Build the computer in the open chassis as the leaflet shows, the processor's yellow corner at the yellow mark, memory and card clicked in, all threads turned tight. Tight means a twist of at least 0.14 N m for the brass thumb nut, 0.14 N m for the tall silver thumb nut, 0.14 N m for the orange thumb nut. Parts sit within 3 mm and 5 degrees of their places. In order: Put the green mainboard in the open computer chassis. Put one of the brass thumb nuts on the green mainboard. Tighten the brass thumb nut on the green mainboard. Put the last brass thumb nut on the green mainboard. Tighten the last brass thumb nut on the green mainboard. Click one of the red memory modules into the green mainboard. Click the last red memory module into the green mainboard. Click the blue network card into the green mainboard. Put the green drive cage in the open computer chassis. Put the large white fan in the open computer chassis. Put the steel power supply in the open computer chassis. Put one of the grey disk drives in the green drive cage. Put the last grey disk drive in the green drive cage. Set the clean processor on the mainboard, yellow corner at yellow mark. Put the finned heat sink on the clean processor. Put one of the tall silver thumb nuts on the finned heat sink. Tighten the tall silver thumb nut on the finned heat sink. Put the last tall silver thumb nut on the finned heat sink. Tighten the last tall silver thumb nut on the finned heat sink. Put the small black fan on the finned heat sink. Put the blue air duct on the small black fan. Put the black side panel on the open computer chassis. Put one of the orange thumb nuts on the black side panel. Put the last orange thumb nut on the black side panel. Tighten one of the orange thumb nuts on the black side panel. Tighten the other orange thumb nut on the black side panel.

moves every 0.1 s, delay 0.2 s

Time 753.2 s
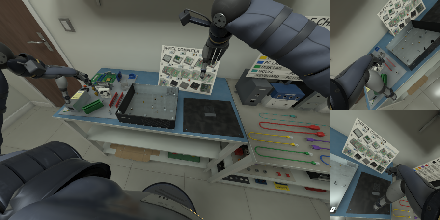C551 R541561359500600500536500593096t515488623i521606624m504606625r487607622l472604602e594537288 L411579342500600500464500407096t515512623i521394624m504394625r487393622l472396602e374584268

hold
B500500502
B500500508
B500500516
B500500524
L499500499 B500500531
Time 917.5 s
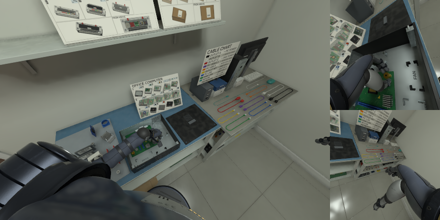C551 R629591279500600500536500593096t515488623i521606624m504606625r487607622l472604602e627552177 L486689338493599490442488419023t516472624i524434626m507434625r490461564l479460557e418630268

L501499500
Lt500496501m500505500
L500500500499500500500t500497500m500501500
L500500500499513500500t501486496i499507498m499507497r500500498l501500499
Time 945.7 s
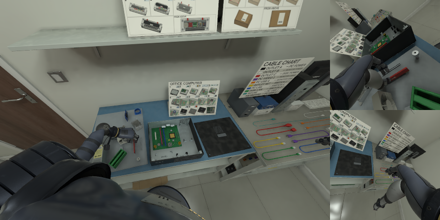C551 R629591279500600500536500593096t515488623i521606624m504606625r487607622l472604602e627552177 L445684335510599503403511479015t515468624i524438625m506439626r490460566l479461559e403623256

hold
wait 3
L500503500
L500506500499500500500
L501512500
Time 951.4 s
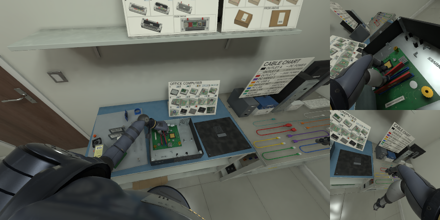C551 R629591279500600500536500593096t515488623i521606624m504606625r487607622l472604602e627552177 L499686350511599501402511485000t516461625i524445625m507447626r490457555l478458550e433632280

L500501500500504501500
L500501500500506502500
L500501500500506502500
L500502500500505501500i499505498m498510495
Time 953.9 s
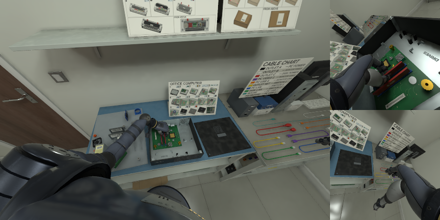C550 R629591280500600500536500593096t515488623i521606624m504606625r487607622l472604602e627552178 L499689351508600501400508497000t517460624i523446625m506448625r490457556l478458551e434631286

L500497499
L500496499
L500496500
hold
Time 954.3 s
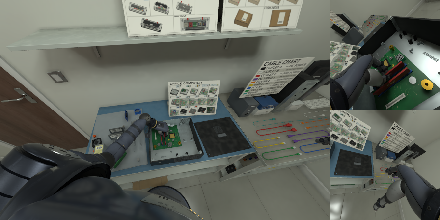C551 R629591279500600500536500593096t515488623i521606624m504606625r487607622l472604602e627552176 L499689349507600500400507497000t517460624i523445625m506447625r489457556l478458551e433631284

hold
L500496499t502479491i498510496m499511495
Lt501500500i500501500m500501500
Lt500501500i500499500m500499500
L500496499t500502500i500497500m500497500
L499495499t500502499i500496499m500496499
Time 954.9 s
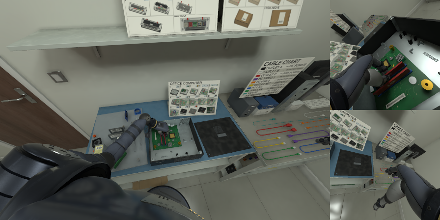C551 R629591279500600500536500593096t515488623i521606624m504606625r487607622l472604602e627551176 L499689349508600500400508497002t517462625i523444626m507446626r489457556l478458551e433631284

L499493500t499506499i500493500m500492499r500501502l500501501
L499485500i500495500r500500504l500500503
L499475500t499505500r500501503l500501504
L500464500r500502506e495498501
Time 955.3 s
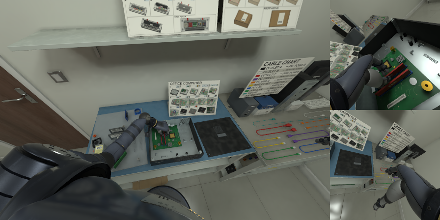C551 R629591279500600500536500593096t515488623i521606624m504606625r487607622l472604602e627552177 L499685350508600500400508497012t516466624i523439625m507440625r490458557l478459552e432631285

L500455500i501500500l501503504e496497504
L500451500t499500500r500501505l501502503
L500450500r500500502l501501503
L500450500r500500502
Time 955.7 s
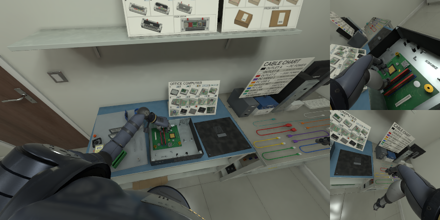C551 R629591279500600500536500593096t515488623i521606624m504606625r487607622l472604602e627552177 L499669350508600500400508497017t516469624i524437625m507437625r490460563l478461557e430630286

L500450500l500500502
L500449500l500500501
L500450500e504492519
L500452500e506492520
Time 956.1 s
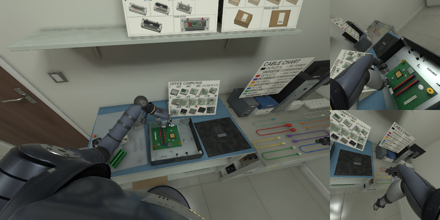C551 R629591279500600500536500593096t515488623i521606624m504606625r487607622l472604602e627552177 L499647350508600500400508497017t515469624i524438625m507437625r490460566l478461559e428626293

L500457500e506490520
L500468500
L500480500
L500490500
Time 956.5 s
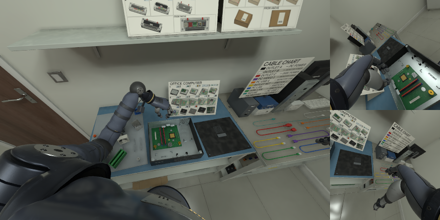C551 R629591279500600500536500593096t515488623i521606624m504606625r487607622l472604602e627551177 L499627350508600500400508497017t515469624i524438625m507437625r490460566l478461560e430622301

hold
hold
hold
hold
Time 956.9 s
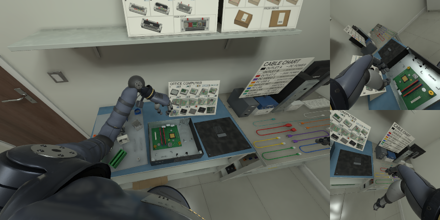C551 R629591279500600500536500593096t515488623i521606624m504606625r487607622l472604602e627552177 L499623350508600500400508497017t515469624i524438625m507437625r490460566l478461560e430622302

hold
R500503500e500504500 L500503500e500504500
R500508500e500509500 L500508500e500509500
R500514500e500515500 L500514500e500515500
R500519500e500519500 L500519500e500519500
R500524500e500521500 L500524500e500522498
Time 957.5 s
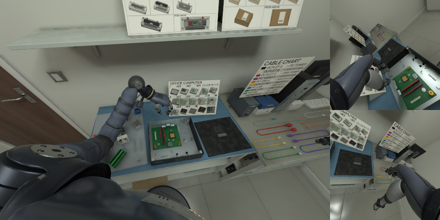C551 R629591279500600500536500593096t515488623i521606624m504606625r487607622l472604602e627553177 L499623350508600500400508497017t515469624i524438625m507437625r490460566l478461560e431623302

R500525500e500520499 L500526500e499522497
R500522500e500519500 L500523500e499521499
R500522500e500520500 L499521500e500521500
R500522500e500521500 L499521500e500521500
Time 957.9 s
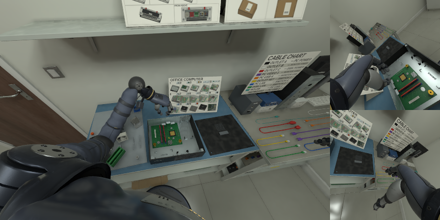C551 R629593279500600500536500593096t515488623i521606624m504606625r487607622l472604602e627552177 L499625350508600500400508497017t515469624i524438625m507437625r490460566l478461560e430623302

R500519500e500521500 L500520500e500521500
R500519500e500521500 L500520500e500520501
R500520500e500521500 L500520500e500521500
R499521500e500521500 L500521500e500521500
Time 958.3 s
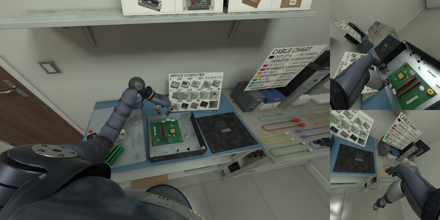C551 R629593279500600500536500593096t515488623i521606624m504606625r487607622l472604602e627552177 L499625350508600500400508497017t515469624i524438625m507437625r490460566l478461560e430623302

R499521500e500521500 L500520500e500521500
R500521500e500521500 L500521500e500521500
R500520500e500521500 L500520500e500521500
R500520500e500521500 L500521500e500521500
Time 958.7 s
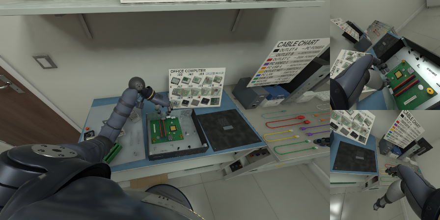C551 R629593279500600500536500593096t515488623i521606624m504606625r487607622l472604602e627552177 L499625350508600500400508497017t515469624i524438625m507437625r490460566l478461560e430623302

R500520500e500521500 L500520500e500521500
R500520500e500521500 L500520500e500521500
R500518500e500521500 L500517500e500520502
R500513500e500519500 L500512500e501517503
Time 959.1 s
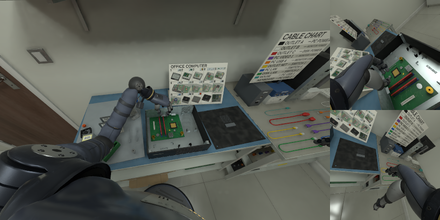C551 R629593280500600500536500593096t515488623i521606624m504606625r487607622l472604602e627552177 L499625350508600500400508497017t515469624i524438625m507437625r490460566l478461560e430623302

R500506499e500511500 L500506500e501509502
hold
hold
R499501500
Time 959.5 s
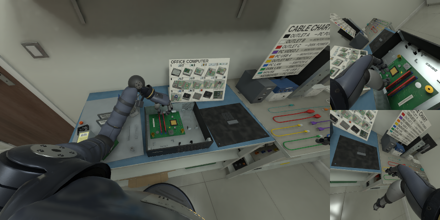C551 R629591279500600500536500593096t515488623i521606624m504606625r487607622l472604602e627551177 L499623350508600500400508497017t515469624i524438625m507437625r490460566l478461560e431621303

hold
hold
Le490496503
Le476487508
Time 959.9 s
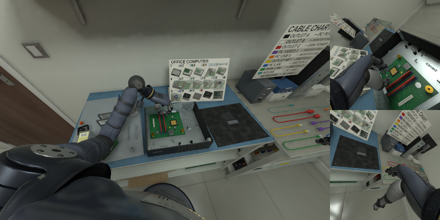C551 R629591279500600500536500593096t515488623i521606624m504606625r487607622l472604602e627552177 L499623350508600500400508497017t515469624i524438625m507437625r490460566l478461560e431622302

Le468479511
Le467475512
Le469473512
Le472472511
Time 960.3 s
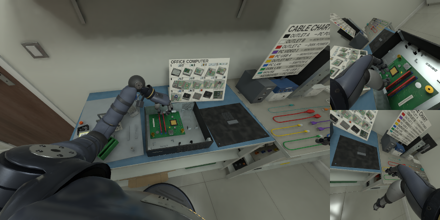C551 R629591279500600500536500593096t515488623i521606624m504606625r487607622l472604602e627552177 L499623350507600500400507497017t515469624i524438625m507437625r490460566l478461560e419613307

Le475471511
Le478471510
Le483476508
hold
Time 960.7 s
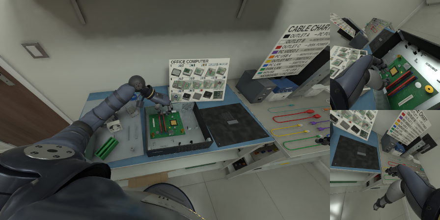C551 R629591279500600500536500593096t515488623i521606624m504606625r487607622l472604602e627552177 L499623350507600500400507497017t515469624i524438625m507437625r490460566l478461560e408601312

hold
hold
L494500503t500504500i500496500m499496500
L487500507500499500500
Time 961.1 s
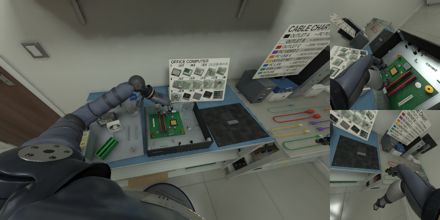C551 R629591279500600500536500593096t515488623i521606624m504606625r487607622l472604602e627552177 L499623350508600500400508497017t515469624i524438625m507437625r490460566l478461560e406598313

L478500512500498500500
L469500517500498499500
L460500522500498499500
L455501525500497500500
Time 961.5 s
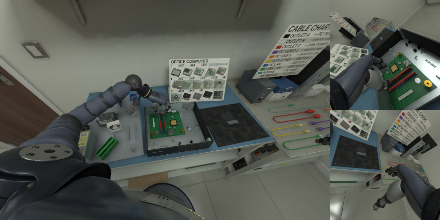C551 R629591279500600500536500593096t515488623i521606624m504606625r487607622l472604602e627552177 L492623354508600500400508495024t515473624i524434625m506434625r490460566l478461560e401595310

L453501527500497500500
L452501527500497500500
L452502526501497500500
L453503526501497500500
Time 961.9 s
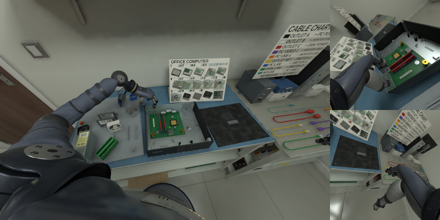C551 R629591279500600500536500593096t515488623i521606624m504606625r487607622l472604602e627552177 L473623365509600500401509491025t515473624i524434625m506433625r490460566l478461560e393589306

L453504526500497500500
L453505527500497500500
L453506527500497500500
L453507526500497500500
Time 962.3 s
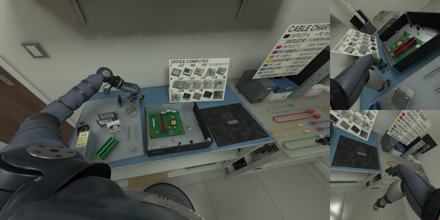C551 R629591279500600500536500593096t515488623i521606624m504606625r487607622l472604602e627552177 L452625376509600501401510486025t515473624i524434625m506433625r490460566l478461560e390587305

L454507526500497500500
L455508526501497500500
L459509523501497500500
L466509519
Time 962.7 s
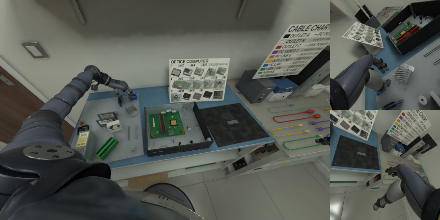C551 R629591279500600500536500593096t515488623i521606624m504606625r487607622l472604602e627552177 L431628387511599502402511482025t515473624i524434625m506433625r490460566l478461560e394586309

L477507513500499501500
L487506508500499501500
L493503504
hold
